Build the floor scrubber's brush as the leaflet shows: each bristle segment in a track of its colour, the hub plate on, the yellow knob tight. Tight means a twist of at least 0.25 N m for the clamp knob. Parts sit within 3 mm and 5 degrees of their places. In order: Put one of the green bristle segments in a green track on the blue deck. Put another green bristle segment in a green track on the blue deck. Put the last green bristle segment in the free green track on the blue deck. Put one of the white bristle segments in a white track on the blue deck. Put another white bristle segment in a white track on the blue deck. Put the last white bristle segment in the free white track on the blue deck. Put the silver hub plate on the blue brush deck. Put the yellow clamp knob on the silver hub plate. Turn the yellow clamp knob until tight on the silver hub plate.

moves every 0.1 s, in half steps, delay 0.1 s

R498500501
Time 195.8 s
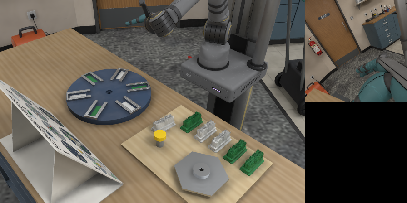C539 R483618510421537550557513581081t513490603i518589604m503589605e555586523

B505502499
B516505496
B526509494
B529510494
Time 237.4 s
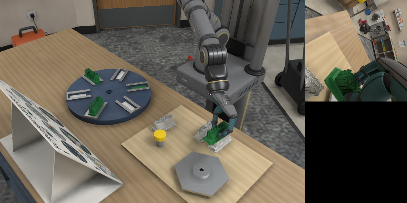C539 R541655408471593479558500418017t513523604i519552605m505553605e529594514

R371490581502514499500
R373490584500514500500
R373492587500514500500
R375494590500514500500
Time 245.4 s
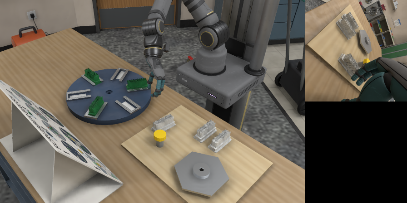C539 R501660455471595486544500410039t513513604i518564606m503565605e523596554

R558502394500478500500
R547502413500482500500
R530500443
hold
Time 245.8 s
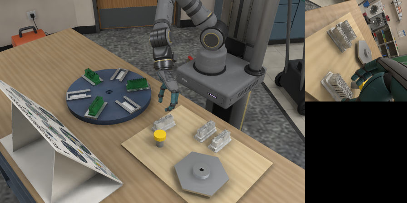C539 R510661439473595483554501416038t513514604i518564606m503565605e519597541

R504500489499498498500
R502500499
R500500500
hold
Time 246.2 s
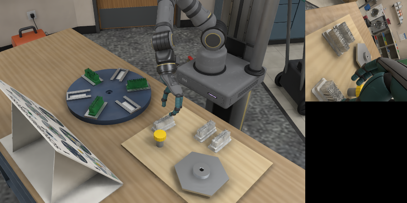C539 R512661436474595483556500417038t513514604i518564606m503565605e519597540

R497502500
R489516496500498500500
R480532490500496500500
R476552488500494500500
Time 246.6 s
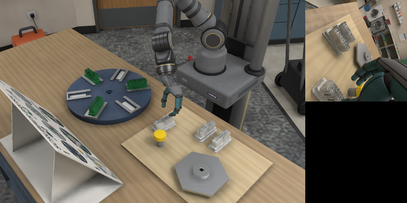C539 R511662436474595482556500417038t513514604i518564606m503565605e518597540

R477562490500494500500
R485562494
R490552497500496500500
R496534498
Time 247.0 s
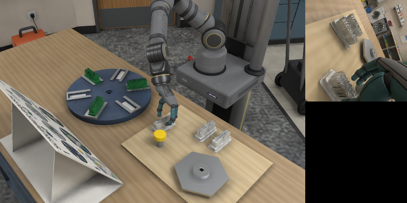C539 R508672434475595482559500419038t513514604i518564606m503565605e513603536

hold
hold
hold
hold
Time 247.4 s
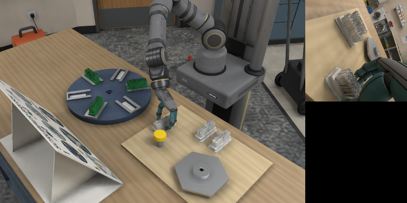C539 R508675434475595481559500419038t513514604i518564606m503565605e512604536

Rt500502500i500496500m500497500
Rt500505500i500494500m500495500
Ri500494500m500495500
Rt500504500i500494500m500495500
Rt500504500i500494500m500495500
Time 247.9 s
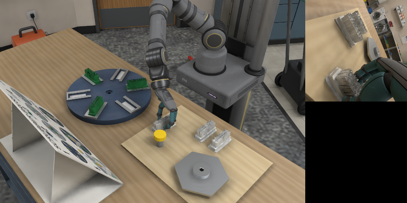C539 R508675434475595481559500419028t513518604i518558606m503560605e512604536

Ri500494500m500495500
Rt500504500i500493500m500495500
Rt500499500i500498499m500495500
Rm500495500
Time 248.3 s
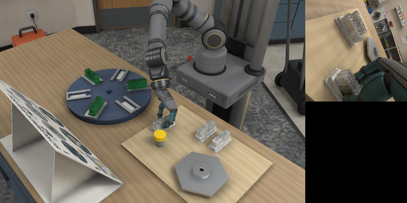C539 R508674434475595481559500419021t513520605i518553606m503553606e512604536

Rt500508499i499493498m500498499
Rt502524493i499484495m501495497
Rt504537484i499476490m501490495
Rt505539481i498474487m501488494
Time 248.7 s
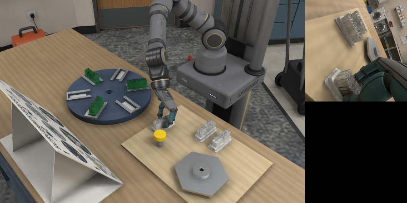C539 R508675434475595481559500419017t512522604i517551606m504552605e512604536

Ri499473486m500487494
Ri499472486
R498494501
R498470501500502500500t506538481
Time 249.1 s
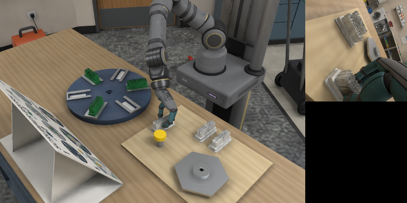C539 R508675434475595481559500419017t512522604i517551606m502552605e512604536

R495440504500504500500
R479416518500508500500
R456408538500512500500
R427428559500516500500
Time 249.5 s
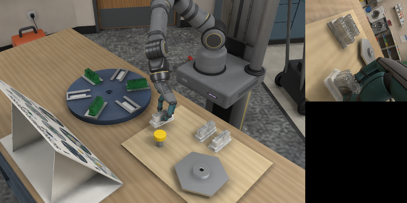C539 R505664436474595482556500417017t512522604i518551606m502552605e515600539

R407454577500518500500e507502567
R395476586500520500500
R390488590500520500500
R389492592500520500500
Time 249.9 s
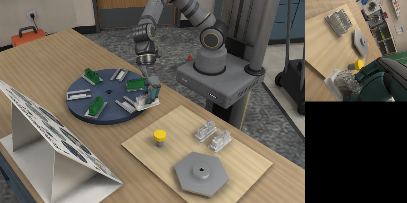C539 R490658449472595485548500412017t512522604i518551606m502552605e516601550

R389494592500520500500
R389494592500520500500
R388494591500520500500
R388496591501520502500
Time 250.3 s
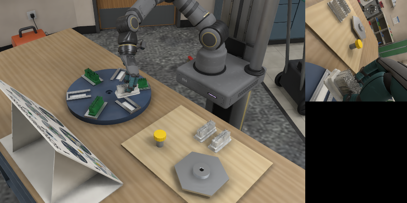C539 R474657461471595487539499408017t512522604i518551606m502552605e516603556

R390502590501520502500
R399526582501518502500
R415554571500518500500
R441572549500516500500
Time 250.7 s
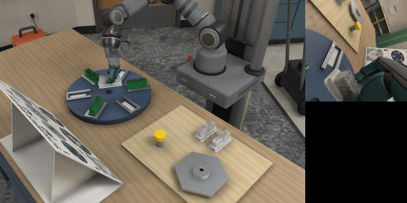C539 R457658475470595490529500404017t512522604i518551606m502552605e515607560

R468572527500512500500
R487552512
hold
R498512501
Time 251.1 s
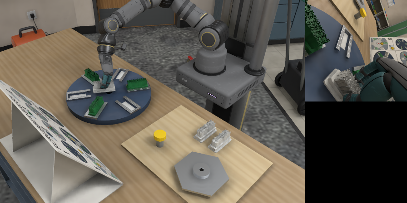C539 R452669480469595492523499403017t512522604i518551606m502552605e512612562

hold
hold
hold
R499504496502502496500
R498508491503502490500
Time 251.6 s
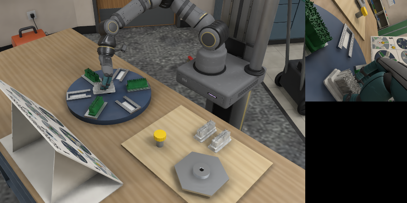C539 R452670480469595492523500403017t512522604i518551606m502552605e512612562

R494508489503502490500
R488506491
R485504494
R482502496
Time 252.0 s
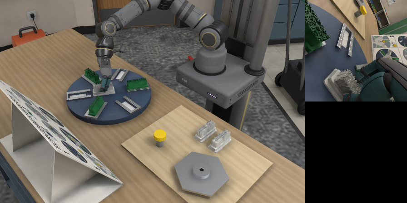C539 R450671479473596494522500402017t512522604i518551606m502552605e510613560

R482500496
R482500496
R488500497
R492500499
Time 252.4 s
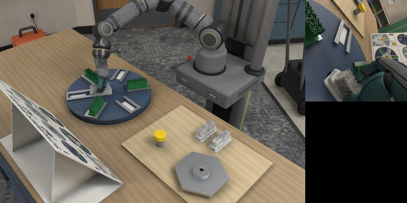C539 R448671478473596494522500402017t512522604i518551606m502551605e509615558

hold
hold
hold
R488500497
R475500494t505539480m502488495
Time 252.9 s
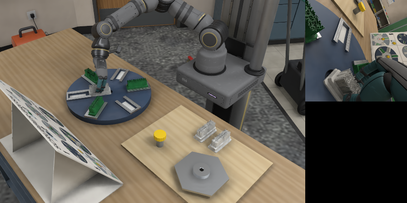C539 R447671478473596494522500402017t512522604i518551606m502551605e508615558

R454500489
R440500487
R431500484
R430500483
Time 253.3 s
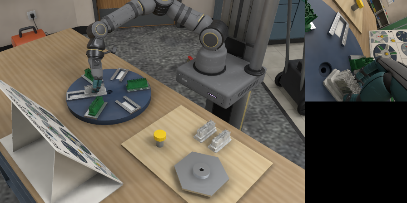C539 R442671477473596494522500403017t512522604i518551606m504552605e506618554

R438500484
R449500488
R464500492
R475500494
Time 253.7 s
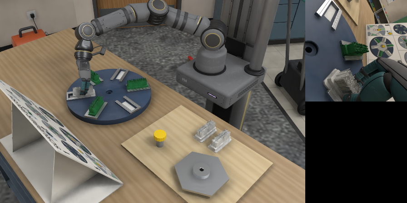C539 R431671474474596494522500403017t512522604i518551606m504552605e501625542

R485500496
hold
hold
R497500500
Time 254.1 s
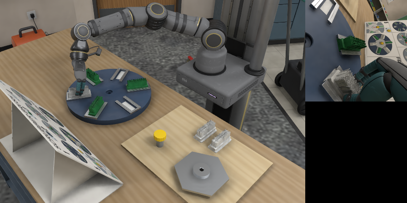C539 R429671474473596494522500402017t512522604i518551606m504552605e500626540

hold
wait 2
R500500500t504530488i499479491m500490496
R500498500t501511498i500492498m500497499
Rt500499500i501500500m500501500
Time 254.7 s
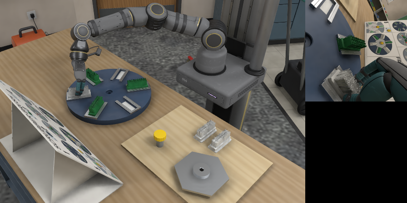C539 R428671474473596494522500402017t512522604i516551606m504552605e500626540

R500494500t500499500i501501500m500501500
R503478500t500499500i500502500m500502500
R506460498t500499500i500502500m500502500
R520438487500496500500t500496499i501506499m500505500
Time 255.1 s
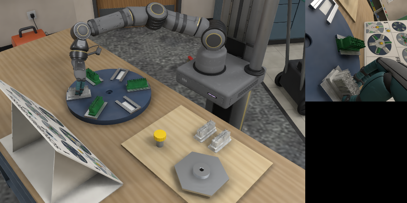C539 R429669474473596494522500402023t513519605i517554606m504554606e500625540

R540426470500492500500t500492499i500511499m500510500
R570434450500488500500t500494500m499509500e517456512
R594454435501486502500t500498500e522452523
R612472426500486503500e525450526
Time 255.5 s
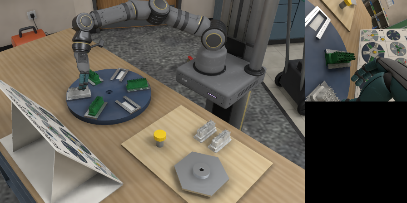C539 R435659469473596493526500403038t512513604i518564605m504563606e502620540

R621482422498484501500e527452520
R625486424498484501500e527456512
R627490426500484500500e525458504
R629492429500486500500e524460499
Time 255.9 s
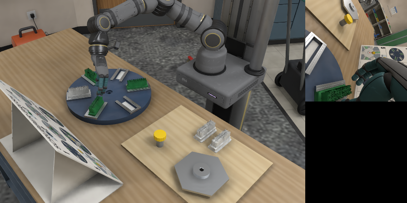C539 R457656455473596490535500406039t513514604i517565605m503565606e507611544

R630494430500486500500
R631496432500486500500
R633498434498484501500
R633500438498484501500
